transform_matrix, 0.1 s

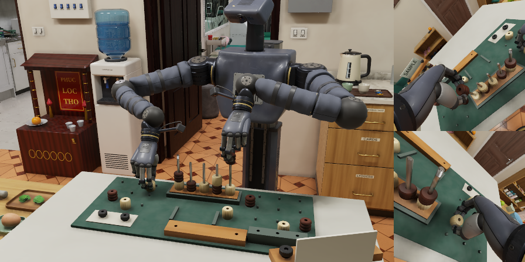R 558 -188 41, 0 0 -100, 98 20 0, 25, tips 15 26 124, 24 66 125, 6 66 125, -10 40 62, -21 39 56. L 501 71 164, 0 0 -100, -100 -2 0, 25, tips 15 -25 124, 24 -65 125, 7 -65 126, -10 -43 56, -22 -42 51. Base. Camera 1493 432 630, -85 -40 -35, -43 90 -2
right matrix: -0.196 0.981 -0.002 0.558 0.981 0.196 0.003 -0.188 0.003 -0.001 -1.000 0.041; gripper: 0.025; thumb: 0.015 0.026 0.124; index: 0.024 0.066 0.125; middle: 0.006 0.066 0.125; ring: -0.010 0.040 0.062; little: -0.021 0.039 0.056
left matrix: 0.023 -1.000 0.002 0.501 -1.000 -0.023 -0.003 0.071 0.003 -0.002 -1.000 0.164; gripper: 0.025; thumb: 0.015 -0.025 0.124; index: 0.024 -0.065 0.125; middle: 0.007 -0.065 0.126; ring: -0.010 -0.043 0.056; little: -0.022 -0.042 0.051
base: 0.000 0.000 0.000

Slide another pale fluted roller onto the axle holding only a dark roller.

right matrix: -0.247 0.969 -0.002 0.558 0.969 0.247 0.003 -0.186 0.003 -0.002 -1.000 0.071; gripper: 0.010; thumb: 0.016 0.039 0.121; index: 0.023 0.058 0.123; middle: 0.006 0.060 0.123; ring: -0.010 0.040 0.059; little: -0.020 0.039 0.055
left matrix: 0.024 -1.000 0.002 0.501 -1.000 -0.024 -0.002 0.070 0.002 -0.002 -1.000 0.146; gripper: 0.010; thumb: 0.016 -0.038 0.121; index: 0.023 -0.059 0.124; middle: 0.006 -0.058 0.123; ring: -0.010 -0.042 0.056
